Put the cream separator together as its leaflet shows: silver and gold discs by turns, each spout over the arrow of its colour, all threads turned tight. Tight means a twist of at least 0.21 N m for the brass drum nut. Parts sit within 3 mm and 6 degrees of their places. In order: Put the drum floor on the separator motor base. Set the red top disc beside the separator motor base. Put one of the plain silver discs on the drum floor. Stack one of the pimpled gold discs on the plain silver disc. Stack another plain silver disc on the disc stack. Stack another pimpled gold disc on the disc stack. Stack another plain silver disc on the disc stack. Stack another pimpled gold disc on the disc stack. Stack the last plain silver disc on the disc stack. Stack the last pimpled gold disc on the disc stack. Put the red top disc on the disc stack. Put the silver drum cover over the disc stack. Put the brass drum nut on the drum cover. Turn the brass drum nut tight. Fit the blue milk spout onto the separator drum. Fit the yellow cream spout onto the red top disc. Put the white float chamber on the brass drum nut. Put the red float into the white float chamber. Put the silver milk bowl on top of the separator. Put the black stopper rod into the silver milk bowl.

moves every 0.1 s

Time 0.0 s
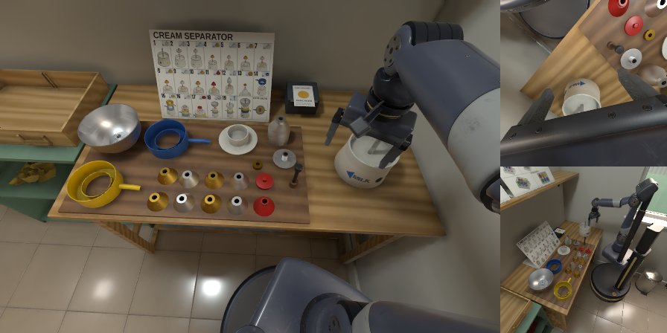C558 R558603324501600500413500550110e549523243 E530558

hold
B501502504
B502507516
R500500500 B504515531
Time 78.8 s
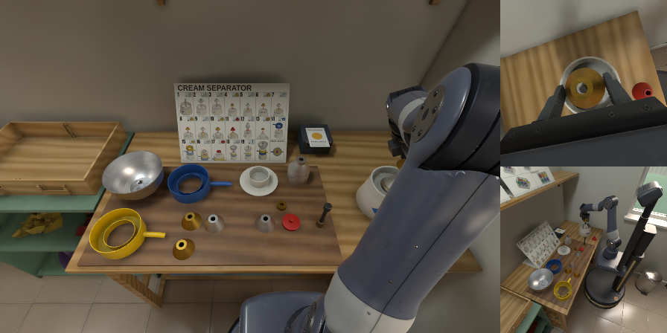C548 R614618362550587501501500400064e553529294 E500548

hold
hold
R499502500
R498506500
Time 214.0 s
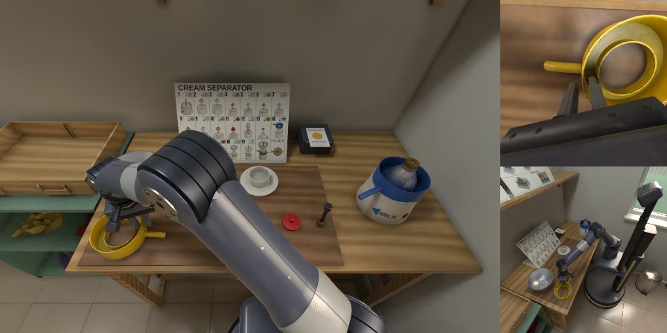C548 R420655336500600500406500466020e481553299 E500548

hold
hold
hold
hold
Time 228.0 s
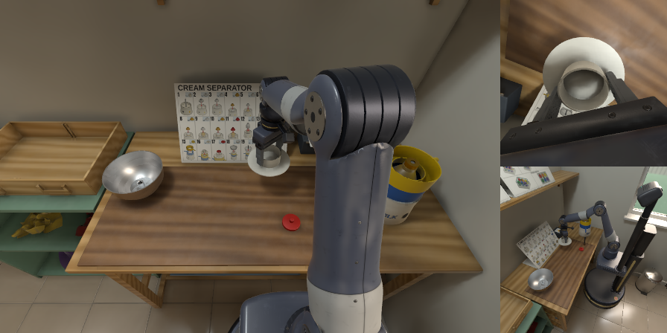C548 R517628383500600500427500432074e531535308 E500548

R544470490
R547476489500500500500
R549480488
R549481488
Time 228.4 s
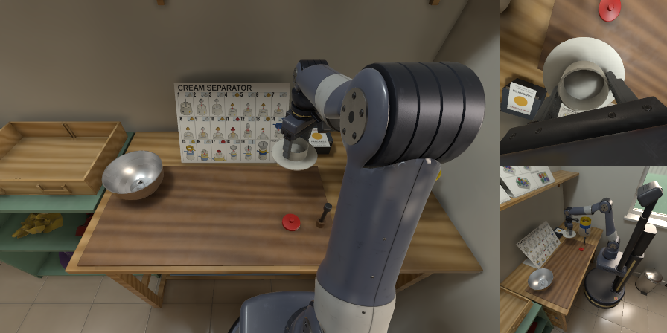C548 R537617379500600500427500432074e538530300 E500548

R549480489
R549480489
R549481489
R549481488
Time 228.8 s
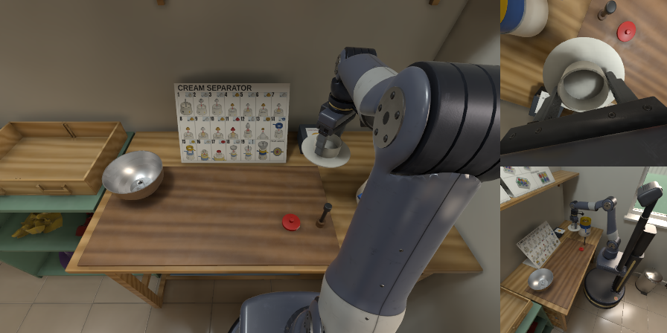C548 R558609374500600500427500432074e544529295 E500548

R549481489
R549481489
R548481489500500500500
R549481488
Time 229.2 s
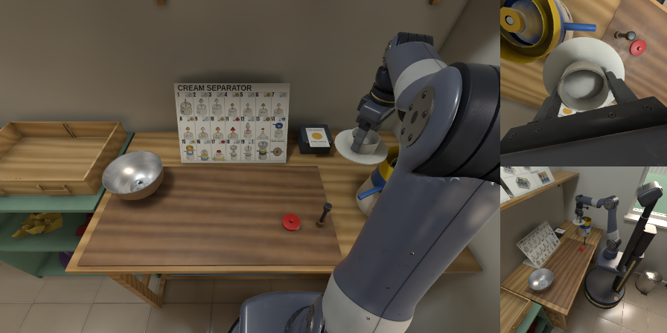C548 R579600369500600500427500432074e550528293 E500548

R549482488
R550484488
R548488489
R543497490
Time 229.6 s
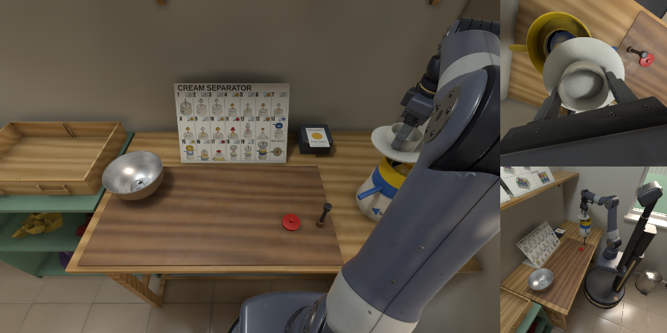C548 R600594365499600500427500432074e557530294 E500548

R536506491
R526517494
R516524496
R507522498
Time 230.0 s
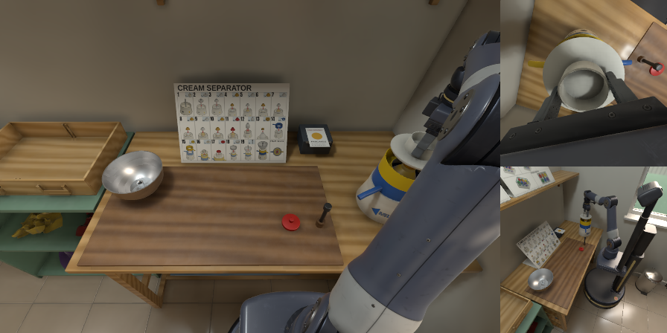C548 R612600362500600500427499432074e563532296 E500548

R502515498
R500508499
hold
hold
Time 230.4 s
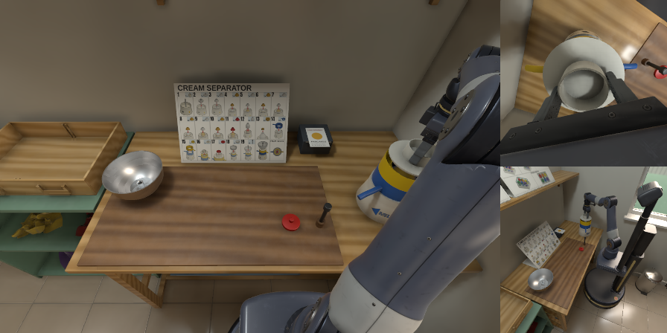C548 R613605362500600500427500432074e563533296 E500548

hold
R500499499
hold
R499501499
R498503499
R498505500
R499507500
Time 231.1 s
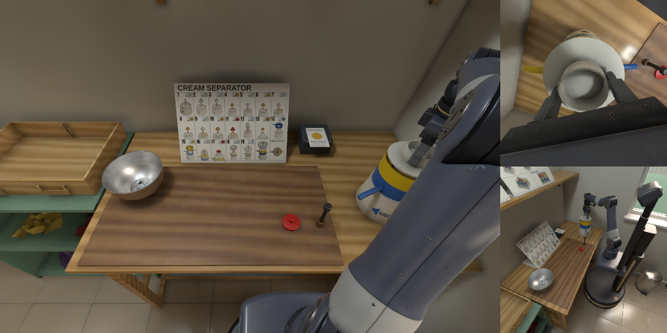C548 R612606362500600500427500432074e563533296 E500548

R500507500
R500506499
hold
hold
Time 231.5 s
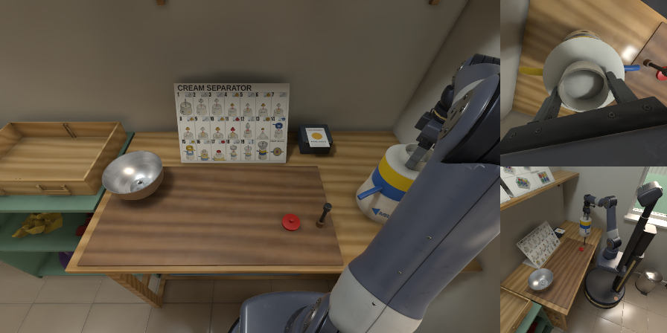C548 R612609362500600500427500432074e564533297 E500548

hold
hold
hold
R499500500
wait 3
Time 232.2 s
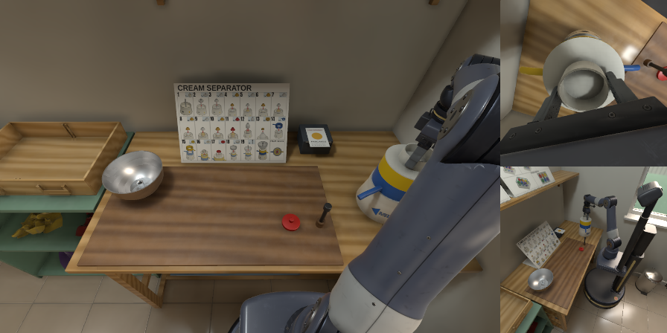C548 R612609362500600500427500432074e564533297 E500548

R499499499501500500514
hold
hold
hold
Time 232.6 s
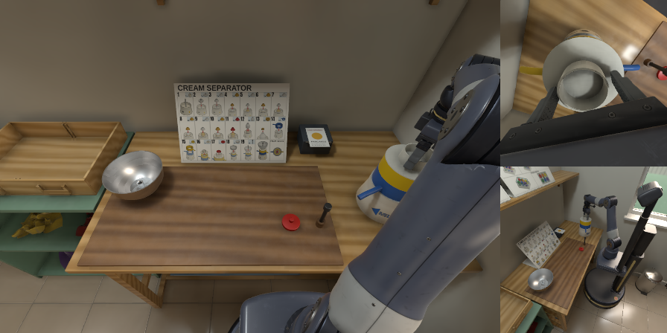C548 R612609362500600500427501432088e563533296 E500548

R500497500
R500491500
R499480499
R497468499
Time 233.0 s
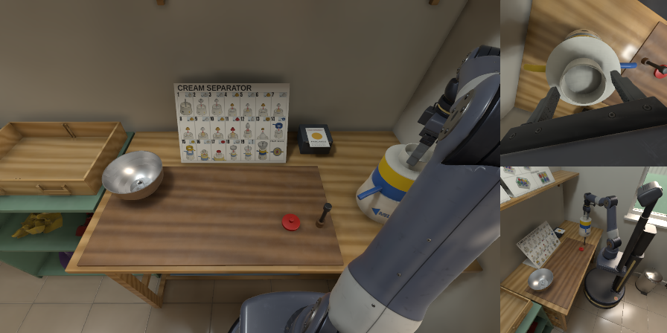C548 R612603362500600500427500432088e563532296 E500548

R492463498500500500492
R485467496
R476480494499500500492
R467495492
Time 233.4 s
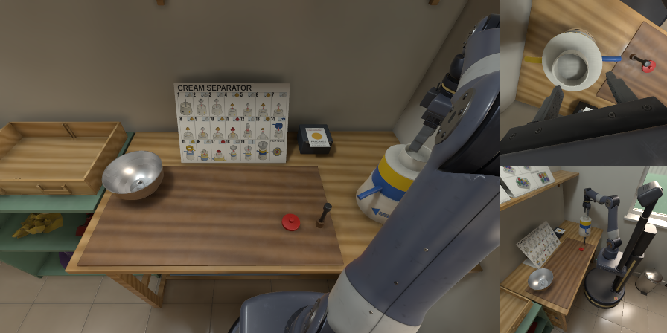C548 R604592360500600500427500432074e558530292 E500548

R461510490500500500492
R457520489
R456526489500500501492
R457528490
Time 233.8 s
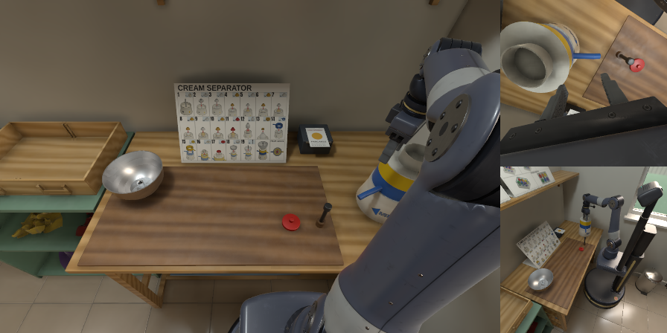C548 R586601356500600500427500432058e550526284 E500548

R457529489500500500492
R457529489
R458528489500500501492
R457529489
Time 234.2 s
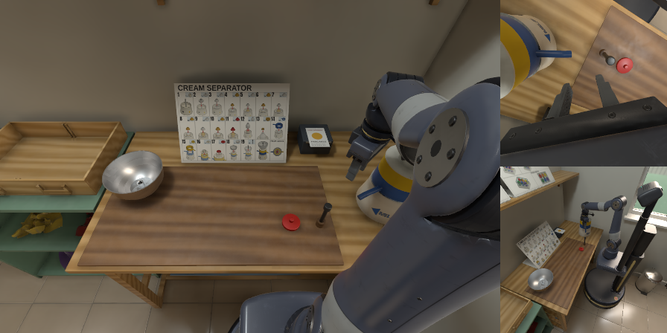C548 R567614351500600500427500432042e544524278 E500548

R457529490500500500492
R457529490
R457529489500500501495
R459530489
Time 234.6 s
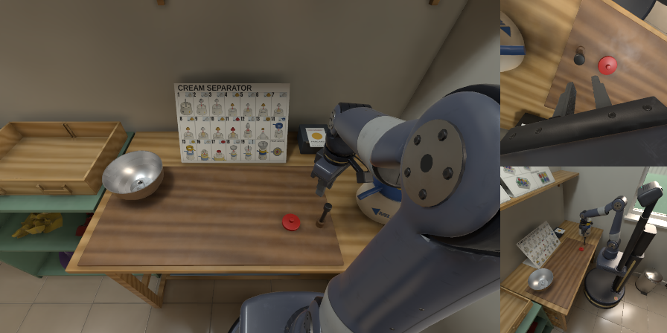C548 R548627347500600500427500432029e541524277 E500548

R462532490
R466535492
R473535493
R480536495500500500500
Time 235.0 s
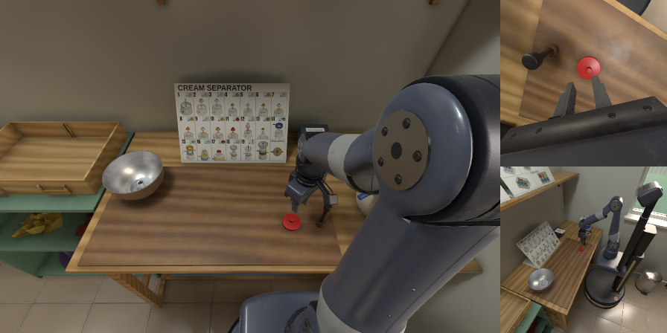C548 R535642343500600500427500432029e538525283 E500548

R489531497
R495523498
R499511499
R500504499
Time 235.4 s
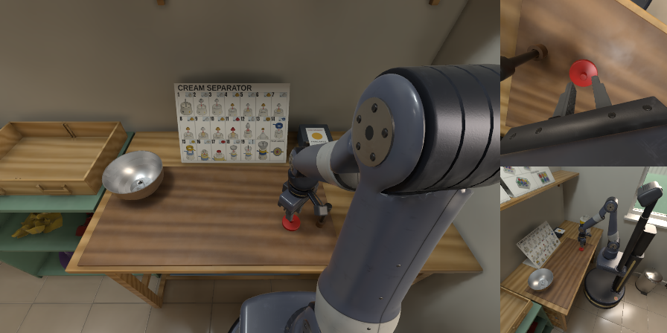C548 R533651343500600500427500432029e537527290 E500548

hold
R501500500
hold
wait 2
R501500501
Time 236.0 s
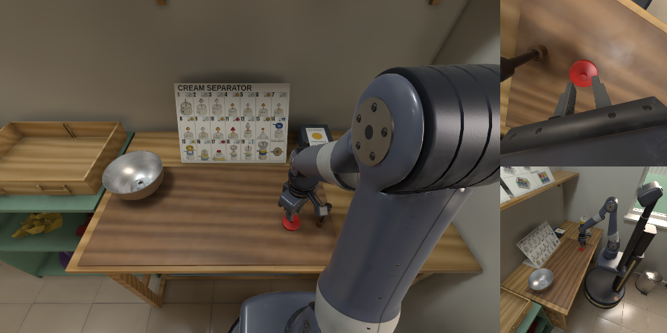C548 R533651343500600500427500432029e537527291 E500548

hold
hold
hold
R500504499
R500509499
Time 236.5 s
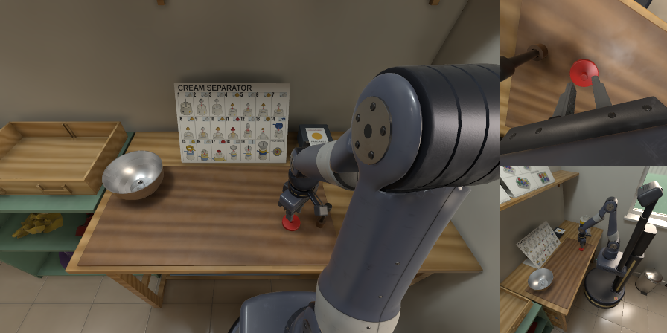C548 R533652343500600500427500432029e537527292 E500548

R500516500
R501519500
R501516499
R501510499
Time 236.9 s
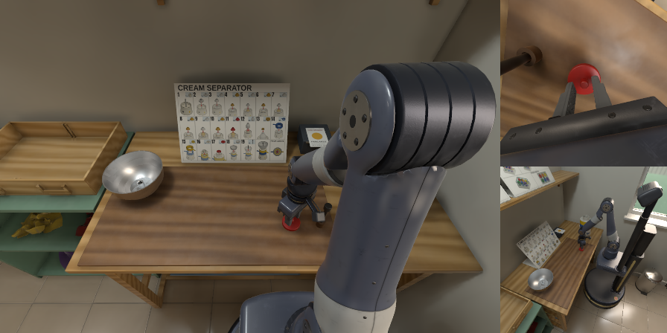C548 R533659343500600500427500432029e536530298 E500548

R500504500
hold
hold
R500500499500500500494
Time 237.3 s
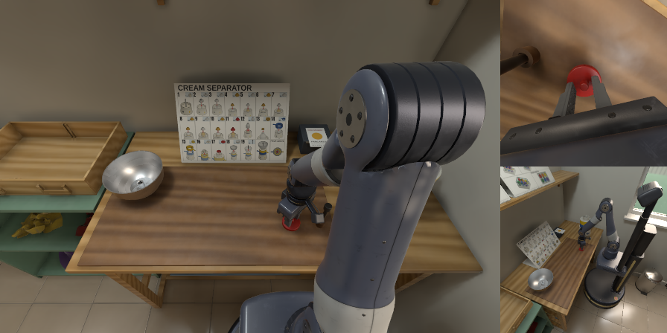C548 R533660343500600500427500432029e536530299 E500548

hold
hold
R501500500500500500494
hold
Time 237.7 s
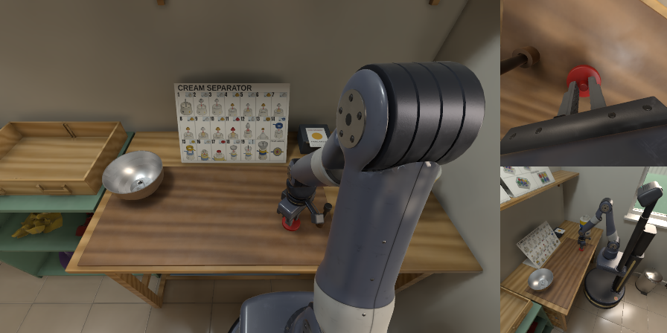C548 R533660343500600500427500431017e536530300 E500548

R501499500500500500494
hold
R500500499500500500495
R500500499
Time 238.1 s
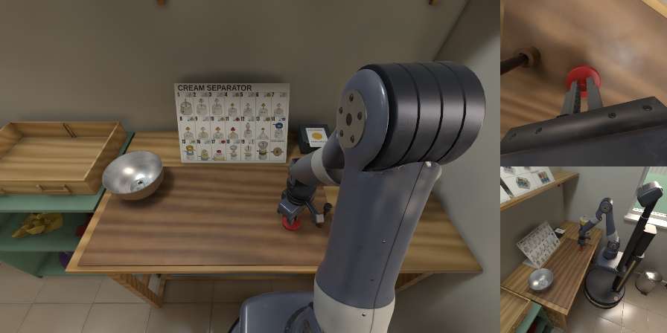C548 R533660343500600500427500432013e536530300 E500548

hold
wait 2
R500493500
R500485500
R501473500
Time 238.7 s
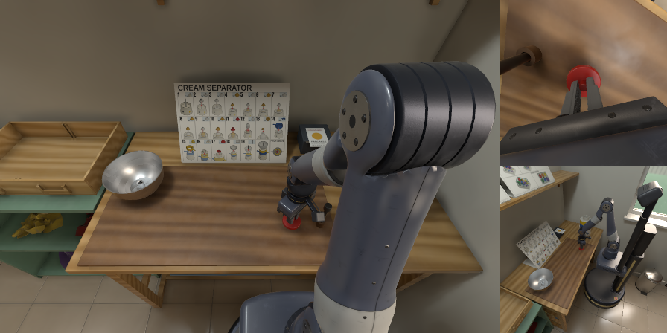C548 R533657343500600500427500432013e536529297 E500548

R501462500
R503453501
R507450501
R514449503
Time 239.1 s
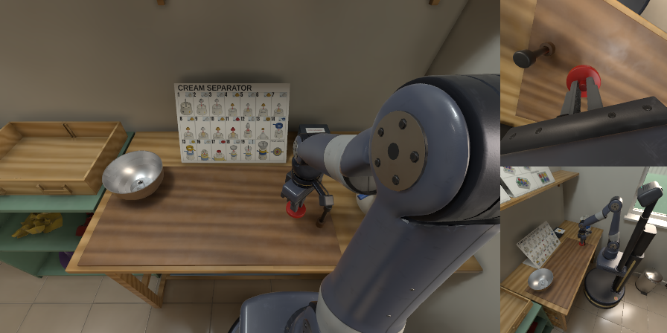C548 R534638343500600500427500432013e538524281 E500548

R521453505
R530458507
R537463509500500500500
R542468510
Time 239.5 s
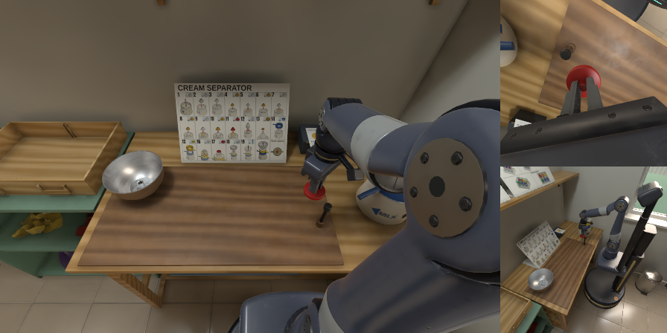C548 R546620346500600500427500432013e540523272 E500548

R546473511
R547476511
R548477511
R548478511
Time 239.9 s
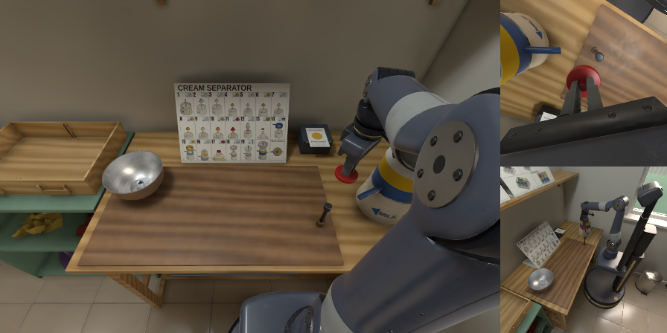C548 R566608351500600500427500432013e543524275 E500548

R548478512
R547477511
R547477511
R547478511
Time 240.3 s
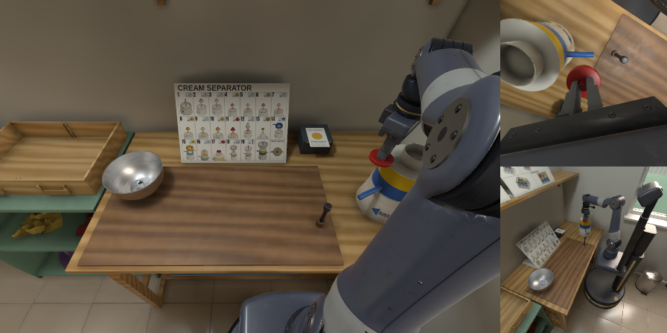C548 R586598356500600500427500432013e549525283 E500548

R547479511
R547483510
R543491509501499500500
R535502508
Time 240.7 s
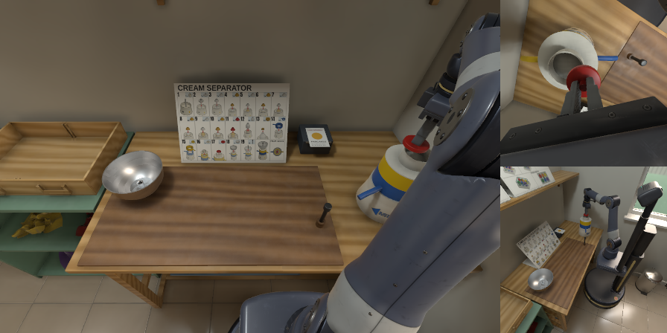C548 R605591361500600500427500431013e559530292 E500548

R524511505
R513514502
R505513501
R500508500
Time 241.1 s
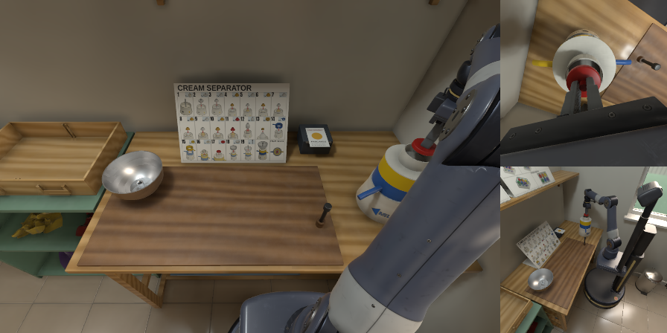C548 R612596362500600500427500431013e563532295 E500548

hold
hold
hold
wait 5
R499501499
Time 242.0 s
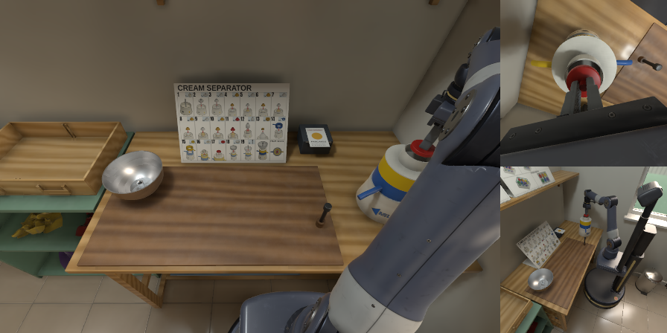C548 R612597362500600500427500431013e563532295 E500548

R499504499
R499510499
R499514499
R499515500
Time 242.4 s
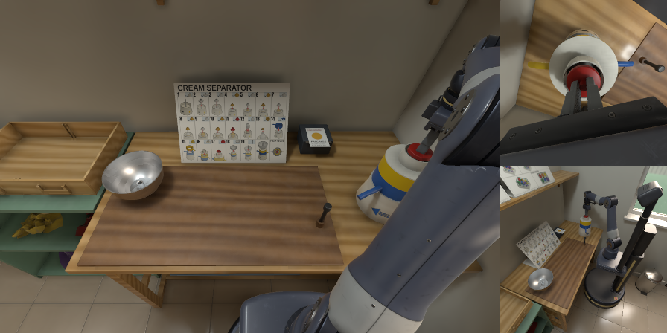C548 R612601362500600500427500431013e563532296 E500548

R500514499
R500510499
R500506499
R500503500
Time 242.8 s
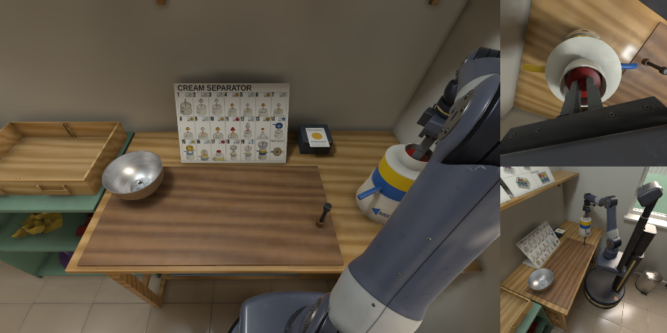C548 R612606362500600500427500431013e563532296 E500548

hold
hold
hold
R499499499500501500514
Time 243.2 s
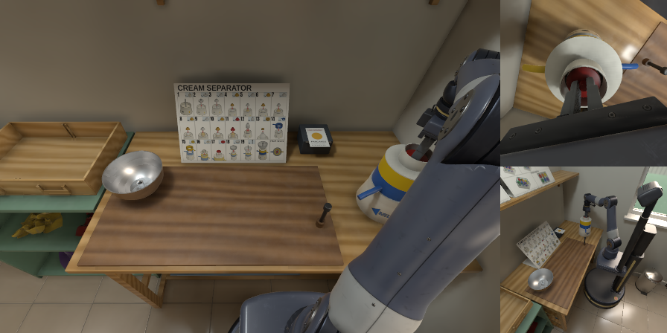C548 R612606362500600500427500431013e563533296 E500548

hold
hold
hold
R500496500
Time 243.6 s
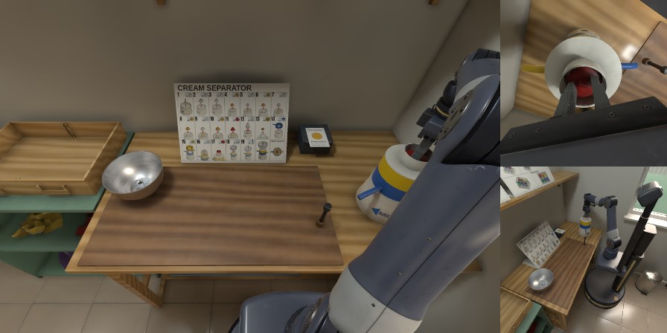C548 R612606362500600500427500432027e563532296 E500548

R500490500
R496485500
R489481500
R476483501500499501513
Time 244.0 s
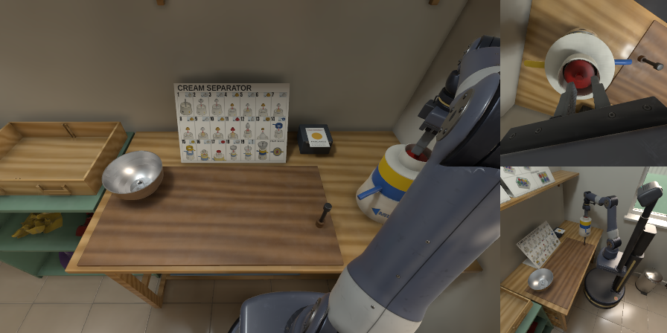C548 R608599363500600500427500432027e561532295 E500548

R461489503501499501500
R451498504501500501500
R447504504501500501500
R446507504502500502500
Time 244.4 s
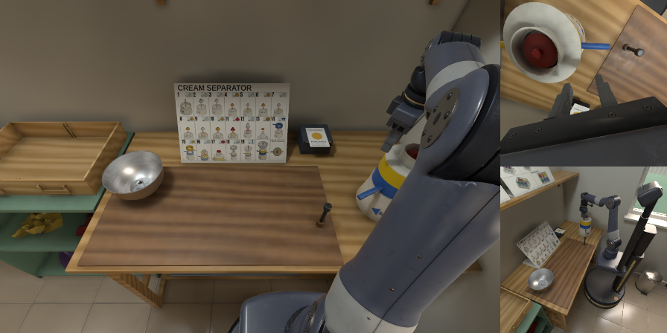C548 R588599364499600502427500431040e553528290 E500548

R446508503
R447508503501500502500
R446508504501500502500
R447508504502500502500
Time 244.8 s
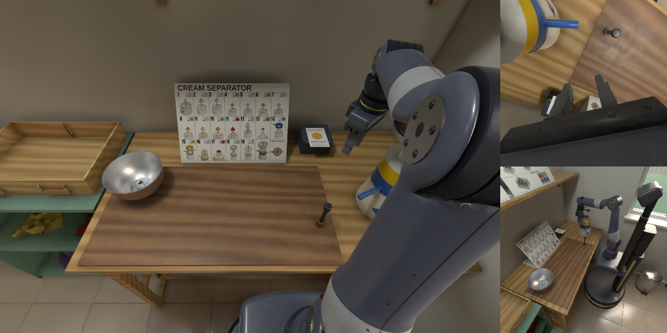C548 R564603366496600504427500431040e546526286 E500548

R447508504
R447509504501500502500
R447509504501500502500
R447508504502500502500
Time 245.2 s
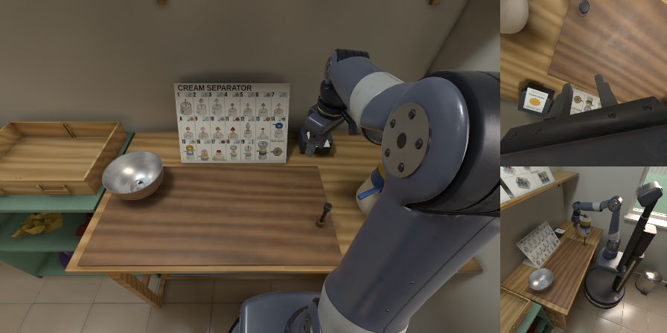C548 R541607368495600506427500431040e541525284 E500548

R447508504502500502500
R446508503502500502500
R447509503501500502500
R447509504501500502500
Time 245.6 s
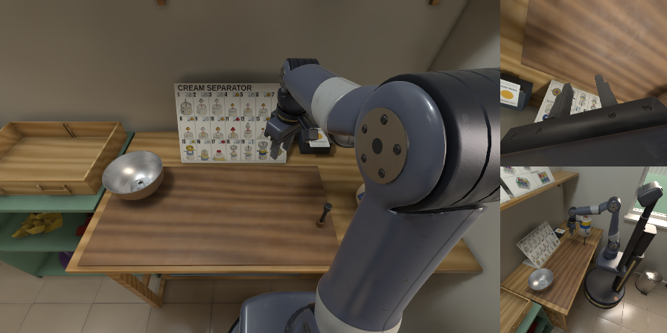C548 R518611369493599508427500431040e536526286 E500548

R447509505501500502500
R447508504502500502500
R447509504502500502500
R447509504502500502500
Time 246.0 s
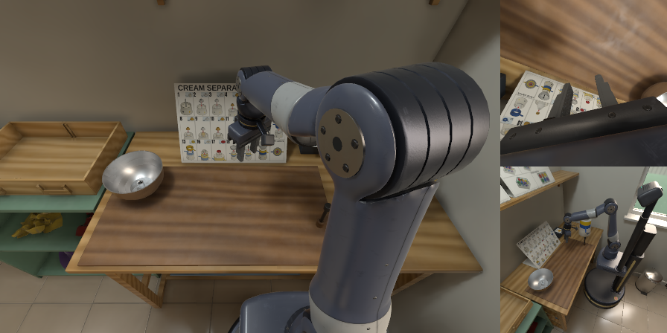C548 R495615371491599510427501431040e529528291 E500548

R448509504501500502500
R447509504501500502500
R447509504502500502500
R448509504502500502500
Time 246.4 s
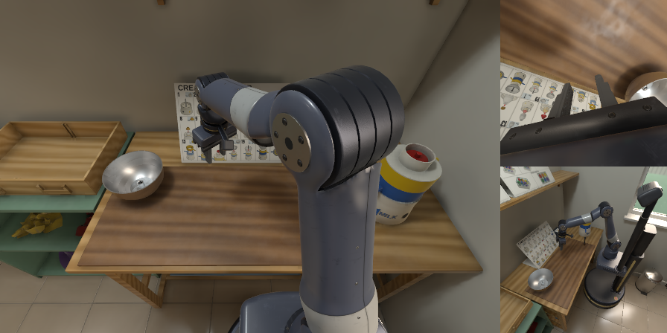C548 R472619372489599513427501432040e520531297 E500548

R448509504502500502500
R447509504502500502500
R448508504
R448508504501500502500
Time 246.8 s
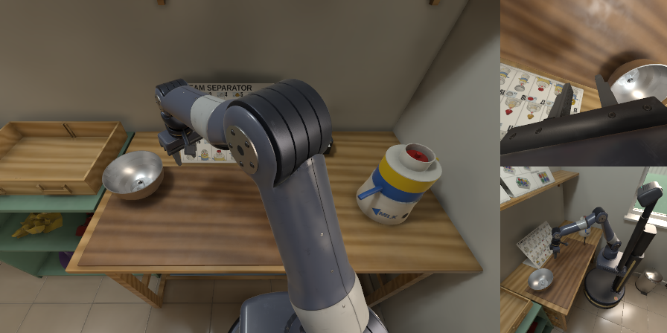C548 R448623374487598514427501432040e508538303 E500548

R449509504502500502500
R448509504502499502500
R448508503502499502500
R448510503502500502500
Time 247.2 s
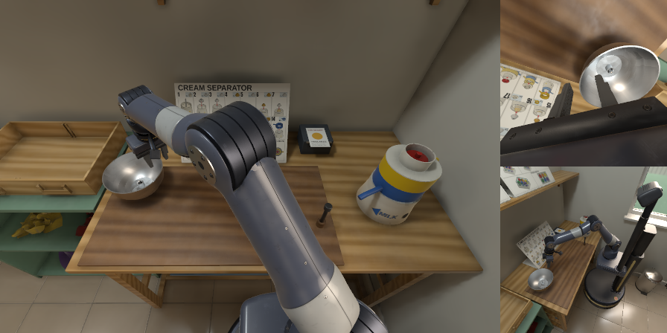C548 R425627376485597517427501431040e494549309 E500548

R449513503501500502500
R454519504501500502500
R460525503502500502500
R470530502
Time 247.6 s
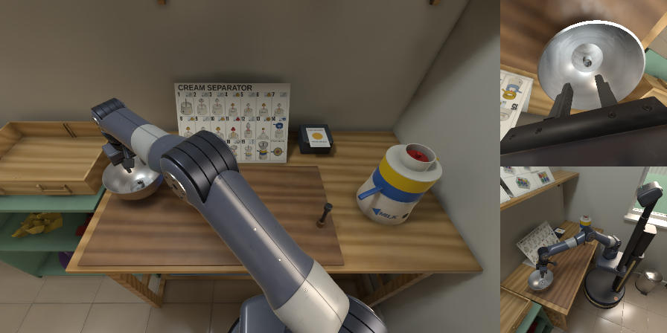C548 R406636377483597518427501432040e481565313 E500548

R481535501
R490531500
R496522499
R500512499
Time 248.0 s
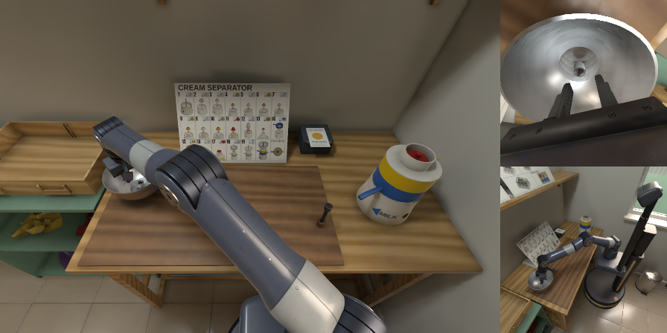C548 R402648378483597519427500431040e476574315 E500548

hold
hold
hold
R501499500
R501502500
